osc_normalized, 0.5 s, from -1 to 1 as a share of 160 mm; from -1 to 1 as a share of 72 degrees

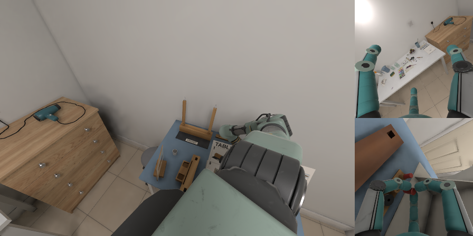R 5 -657 83, -82 -11 -56, -39 82 42, 11, tips 0 -14 132, 10 5 131, -13 7 132. L 215 592 665, 95 9 -30, 8 -100 -4, 142, tips 0 82 147, 71 -41 147, -71 -41 147. Base. Head -48 43. Camera 78 -63 790, 49 -55 -68, -74 -67 0

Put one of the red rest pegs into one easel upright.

[0.120, 0.006, 0.084, -0.078, 0.010, 0.007, 1.00, 0.000, 0.000, 0.000, 0.000, 0.000, 0.000, 0.000, 0.000, 0.000, 0.000, 0.000, 0.000, 0.000, 0.000, 0.000, -1.00, 0.000, 0.000, 0.000, 0.000, 0.000, 0.000, 0.000, 0.000, 0.000, 0.000, 0.000, 0.000, 0.000, 0.000]
